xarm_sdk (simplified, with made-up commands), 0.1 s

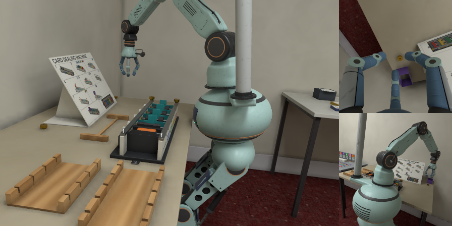R 457 -310 160, 0 -1 -100, 77 64 0, 46, tips 0 -31 147, 27 15 146, -27 15 146. Base. Camera 65 1126 368, 9 -96 -28, -99 -12 7
arm.set_servo_cartesian([457.2, -310.0, 159.6, -179.9, 0.4, 130.0])
arm.set_gripper_position(274)
arm.move_thumb(0.0, -30.8, 146.6)
arm.move_index(26.9, 15.4, 146.4)
arm.move_middle(-27.0, 15.1, 146.2)
base.move(0.0, 0.0, 0.0)

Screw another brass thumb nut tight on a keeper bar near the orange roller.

arm.set_servo_cartesian([456.8, -309.2, 160.0, -179.9, 0.5, 129.9])
arm.set_gripper_position(275)
arm.move_thumb(0.0, -30.9, 146.6)
arm.move_index(26.7, 15.0, 146.3)
arm.move_middle(-26.7, 15.1, 146.2)
base.move(4.6, -8.3, 0.0)
